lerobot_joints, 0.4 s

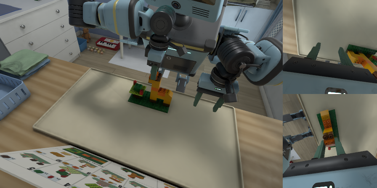R joints 152 21 -85 109 -63 95 1, 406 -36 168, 0 0 -100, 100 0 0, 31. L joints 146 43 -88 111 109 -99 70, 470 179 137, 0 -1 -100, 0 -100 1, 60. Torso joints 241. Base. Camera 888 47 552, -67 -18 -72, -32 94 6
{"right_j1.pos": 152.1, "right_j2.pos": 20.6, "right_j3.pos": -85.0, "right_j4.pos": 109.2, "right_j5.pos": -63.3, "right_j6.pos": 94.8, "right_j7.pos": 0.7, "right_grip.pos": 28, "left_j1.pos": 146.5, "left_j2.pos": 42.6, "left_j3.pos": -87.7, "left_j4.pos": 111.0, "left_j5.pos": 109.5, "left_j6.pos": -98.9, "left_j7.pos": 70.4, "left_grip.pos": 54, "t1.pos": 241.0, "forward.pos": 0.0, "left.pos": 0.0, "turn_left.pos": 0.0}

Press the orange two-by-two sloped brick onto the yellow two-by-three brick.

{"right_j1.pos": 151.4, "right_j2.pos": 20.7, "right_j3.pos": -85.4, "right_j4.pos": 109.8, "right_j5.pos": -64.0, "right_j6.pos": 94.3, "right_j7.pos": 0.9, "right_grip.pos": 0, "left_j1.pos": 146.4, "left_j2.pos": 42.5, "left_j3.pos": -87.7, "left_j4.pos": 110.9, "left_j5.pos": 109.5, "left_j6.pos": -98.9, "left_j7.pos": 70.3, "left_grip.pos": 54, "t1.pos": 241.0, "forward.pos": 0.0, "left.pos": 0.0, "turn_left.pos": 0.0}
